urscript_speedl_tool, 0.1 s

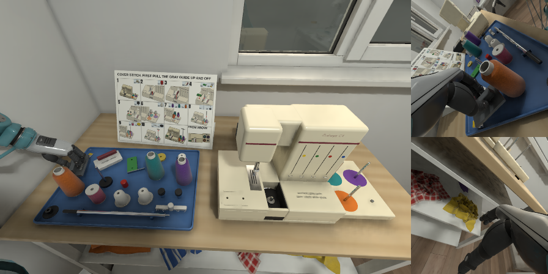R 432 658 21, 0 100 0, 38 0 93, 96, tips 15 -12 123, 21 106 124, 4 106 125. L -453 469 384, -3 99 15, -98 1 -22, 8, tips 15 -36 124, 23 -59 125, 7 -59 125. Base. Head 22 42. Camera 1336, 0 67 75, 100 0 0

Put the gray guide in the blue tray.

speedl(in_tool([0.000, 0.000, 0.000, 0.00, 0.00, 0.00]), a=5) # right
rq_move(0) # right
set_thumb([0.000, 0.000, 0.000]) # right
set_index([0.000, 0.000, 0.000]) # right
set_middle([0.000, 0.000, 0.000]) # right
speedl(in_tool([0.005, -0.008, 0.015, 0.00, 0.00, 0.00]), a=5) # left
rq_move(255) # left
set_thumb([0.000, 0.000, 0.000]) # left
set_index([0.000, 0.000, 0.000]) # left
set_middle([0.000, 0.000, 0.000]) # left
set_base([0.000, 0.000, 0.00])
set_head([0.00, 0.00])
